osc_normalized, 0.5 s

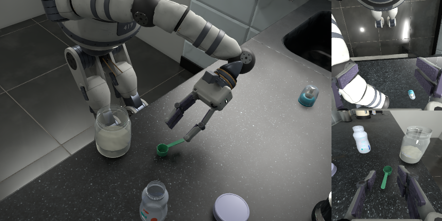R 540 -236 59, -5 -86 -50, -100 6 0, 50. L 279 4 291, 0 0 -100, 7 100 0, 120. Camera 848 -703 655, -44 56 -70, 73 68 9

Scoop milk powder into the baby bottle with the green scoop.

[0.000, 0.002, -0.069, -0.003, 0.000, -0.028, 0.16, 0.000, 0.000, 0.000, 0.000, 0.000, 0.000, -1.00]
